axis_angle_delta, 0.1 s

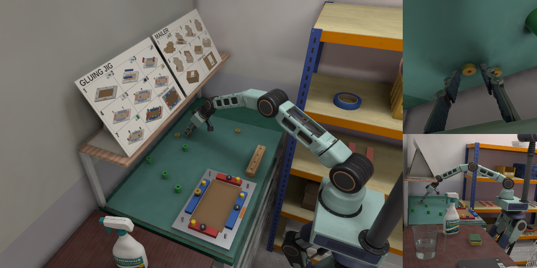R 792 -295 41, 55 -14 -83, 23 97 0, 46. Base. Camera 186 829 1010, 34 -71 -62, -91 -41 -3

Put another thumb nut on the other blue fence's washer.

position: 0.0 0.0 0.0; gripper: 0.6
base: 0.0 0.0 0.0
